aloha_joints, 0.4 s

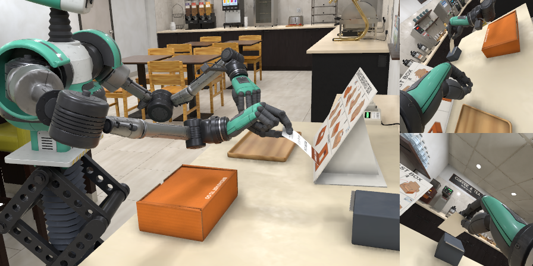R joints 85 51 -104 107 -31 -72 114, 639 -190 203, 89 -11 -44, 44 -7 90, 0, tips 15 40 123, 24 51 124, 6 51 125, -10 42 56, -22 41 51. L joints 44 23 -14 94 69 -91 -40, 533 121 153, 7 -16 -98, -34 92 -18, 0, tips 15 -42 124, 24 -50 125, 5 -50 125, -10 -41 60, -22 -41 54. Torso joints 287. Base. Camera 561 -1174 495, -12 95 -28, 99 11 -5
[0.763, 0.403, -0.253, 1.645, 1.197, -1.591, -0.694, 0.00, 0.015, -0.042, 0.124, 0.024, -0.050, 0.125, 0.005, -0.050, 0.125, -0.010, -0.041, 0.060, -0.022, -0.041, 0.054, 1.481, 0.882, -1.812, 1.875, -0.538, -1.264, 1.985, 0.00, 0.015, 0.040, 0.123, 0.024, 0.051, 0.124, 0.006, 0.051, 0.125, -0.010, 0.042, 0.056, -0.022, 0.041, 0.051, 0.287, 0.000, 0.000, 0.000]

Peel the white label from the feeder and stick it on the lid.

[0.763, 0.403, -0.253, 1.646, 1.197, -1.591, -0.693, 0.00, 0.015, -0.045, 0.123, 0.023, -0.049, 0.125, 0.005, -0.049, 0.124, -0.010, -0.041, 0.060, -0.020, -0.040, 0.054, 1.457, 0.828, -1.836, 2.187, -0.603, -1.482, 1.861, 0.00, 0.017, 0.050, 0.120, 0.022, 0.046, 0.122, 0.006, 0.045, 0.122, -0.010, 0.042, 0.056, -0.021, 0.041, 0.052, 0.287, 0.000, 0.000, 0.000]
